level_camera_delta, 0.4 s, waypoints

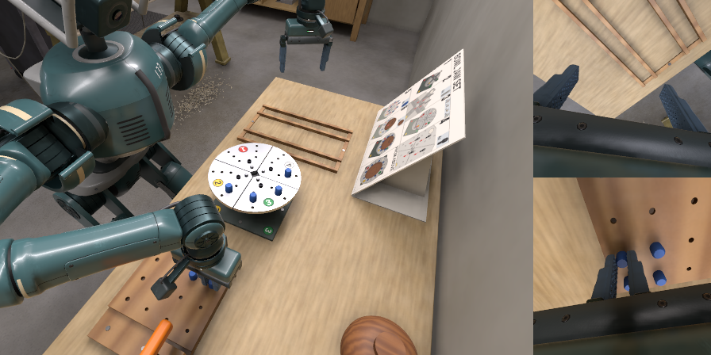R -79 570 235, 0 100 0, -91 0 41, 14. L 122 414 796, 1 100 1, -99 1 -15, 106. Base. Camera 617, 4 75 67, 100 -5 0

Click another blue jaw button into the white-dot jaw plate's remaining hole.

R516437534500500500486 L500500500
